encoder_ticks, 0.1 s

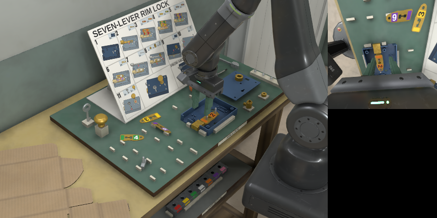R joints 2 32 115 -1 32 -77, 399 -77 898, 1 -1 -100, 97 -24 1, 38. Torso joints 480. Base. Camera -36 885 1694, 40 -68 -61, -85 -52 2
2067,2412,3360,2040,2414,1167,38,480,0,0,2048

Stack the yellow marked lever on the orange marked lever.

2041,2444,3288,2048,2458,1227,38,480,0,0,2048
